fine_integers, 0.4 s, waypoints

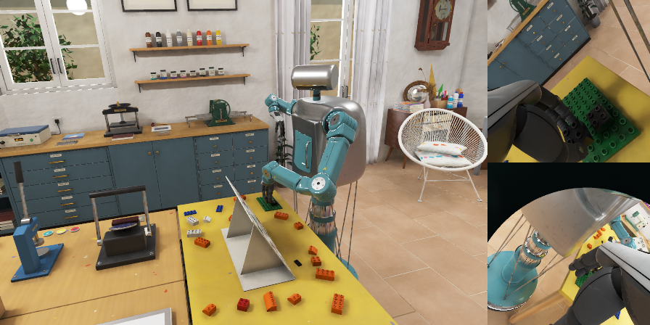R 102 -399 291, 1 0 -100, 0 100 0, 96, tips 15 -12 123, 21 106 124, 4 106 125. L 333 26 59, -1 1 -100, 0 100 1, 27, tips 15 -26 124, 21 -67 125, 4 -68 125. Base. Camera 795 1385 756, -23 -92 -33, -96 26 -5
10212,-39882,29062,-13,31363,-9,9600,1508,-1200,12308,2116,10566,12424,408,10621,12531,33306,2649,5883,-3,-31360,-141,2682,1545,-2573,12405,2064,-6732,12548,428,-6777,12468,0,0,0

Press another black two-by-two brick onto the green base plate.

10224,-39844,29076,-10,31357,-1,9600,1501,-1190,12311,2123,10560,12426,403,10617,12532,33038,811,5422,-7,-31388,-65,1249,1639,-3812,12122,2027,-5777,12319,440,-6344,12317,1,-1,1
